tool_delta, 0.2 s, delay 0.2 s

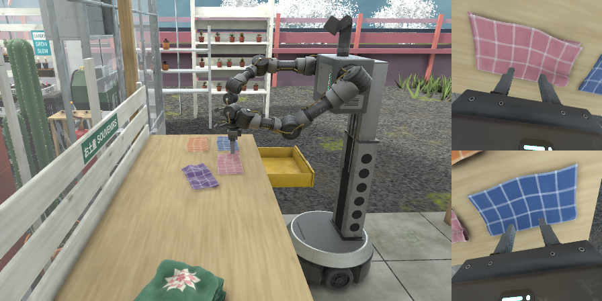R 32 606 1919, 0 100 0, -3 0 100, 49. L 38 609 1604, 1 100 0, -3 0 100, 51. Base. Camera 1486, 0 36 93, 100 0 0

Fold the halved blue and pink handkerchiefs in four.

R499500499500500500500 L499500499500500500500 B526500503
